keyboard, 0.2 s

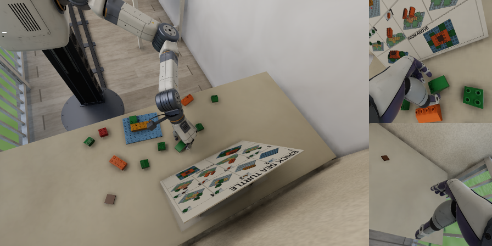R -504 494 204, 0 100 0, 28 0 -96, 96, tips 15 -12 123, 21 106 124, 4 106 125, -13 107 122, -28 104 102. L 68 705 274, 0 100 0, -75 0 66, 29, tips 15 -16 124, 15 -77 126, 7 -44 74, -10 -40 66, -21 -39 59. Base. Camera 738, 10 88 46, 99 -11 0

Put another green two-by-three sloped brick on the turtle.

L> f7 x6 thumb 0 -3 0 index 0 5 0
